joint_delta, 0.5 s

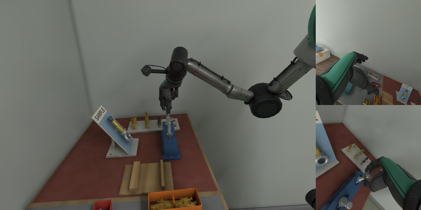R joints 23 26 3 105 -13 -112 63, 465 -444 138, 1 -1 -100, 19 -98 1, 23, tips 15 29 124, 24 67 125, 6 67 125, -10 43 56, -22 41 51. L joints 100 52 -38 131 71 -102 117, 393 118 569, 49 -63 -60, -82 -56 -8, 96, tips 15 12 123, 21 -106 124, 4 -106 125, -13 -107 122, -28 -104 102. Torso joints 308. Base. Camera 532 255 398, -4 -94 -33, -100 7 -7

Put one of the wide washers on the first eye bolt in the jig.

R461483501477491555527486t501507498i499496499m500497499r500500500l500500500 B500500500
